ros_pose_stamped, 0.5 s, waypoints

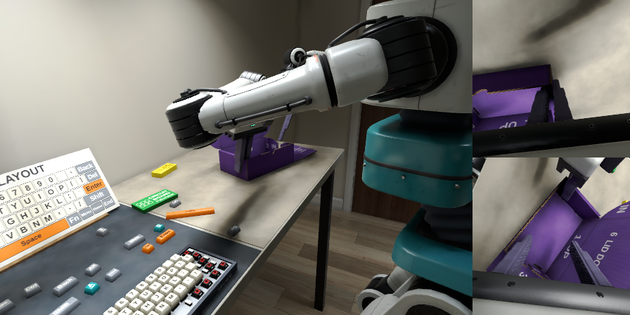R 511 -41 112, 10 40 -91, 85 44 29, 75. L 493 110 41, 25 -3 -97, 6 100 -2, 9. Base. Camera -109 683 367, 69 -64 -33, -69 -72 -4
right_pose: {position: {x: 0.5112, y: -0.0407, z: 0.1124}, orientation: {x: -0.488, y: -0.846, z: -0.205, w: 0.060}}
right_gripper: {position: 0.0755}
left_pose: {position: {x: 0.4933, y: 0.1095, z: 0.0413}, orientation: {x: 0.029, y: 0.991, z: -0.013, w: 0.126}}
left_gripper: {position: 0.0088}
base: {forward: 0.0000, left: 0.0000, turn_left: 0.000}

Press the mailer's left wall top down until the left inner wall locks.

right_pose: {position: {x: 0.5145, y: -0.1050, z: 0.0758}, orientation: {x: -0.720, y: -0.683, z: -0.094, w: 0.080}}
left_pose: {position: {x: 0.4934, y: 0.1093, z: 0.0400}, orientation: {x: 0.029, y: 0.991, z: -0.013, w: 0.126}}
left_gripper: {position: 0.0239}
base: {forward: 0.0001, left: 0.0000, turn_left: 0.000}
